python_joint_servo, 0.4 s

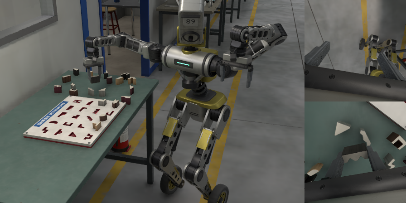R joints 80 102 -67 110 96 -102 -55, 288 -492 106, -1 0 -100, 90 -44 -1, 51. L joints 13 134 6 102 137 -98 13, 303 385 294, 0 0 -100, 0 -100 0, 110. Torso joints 287. Base. Camera 1714 1011 907, -72 -55 -42, -60 80 -1
right.servo_j([1.394, 1.780, -1.174, 1.922, 1.682, -1.776, -0.957])
right.gripper.move(0.051)
left.servo_j([0.223, 2.331, 0.108, 1.787, 2.385, -1.715, 0.233])
left.gripper.move(0.110)
torso.move(0.287)
base.move(0.000, 0.000, 0.000)

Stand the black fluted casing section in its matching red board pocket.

right.servo_j([1.384, 1.479, -1.123, 1.893, 1.638, -1.828, -1.016])
right.gripper.move(0.041)
